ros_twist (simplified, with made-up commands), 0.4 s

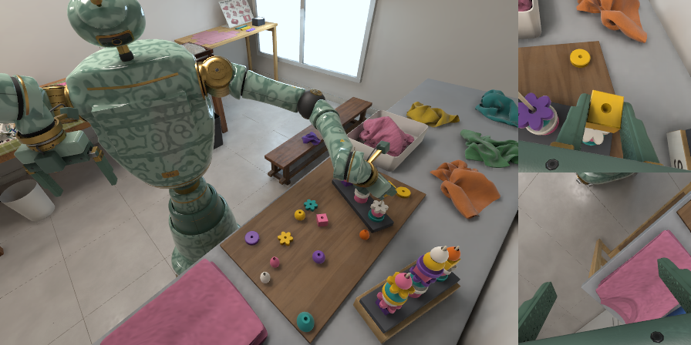R 398 -106 370, 0 0 -100, 0 100 0, 110. L 453 653 175, -8 73 -68, 99 11 0, 31. Base. Camera 867 227 733, -72 10 -68, 22 97 -9

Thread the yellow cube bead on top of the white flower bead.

right_twist: {linear: {x: 0.000, y: 0.000, z: 0.000}, angular: {x: 0.00, y: 0.00, z: 0.00}}
right_gripper: {position: 0.110}
left_twist: {linear: {x: 0.000, y: -0.003, z: -0.102}, angular: {x: 0.00, y: 0.00, z: 0.00}}
left_gripper: {position: 0.019}
cmd_vel: {linear: {x: 0.000, y: 0.000}, angular: {z: 0.000}}
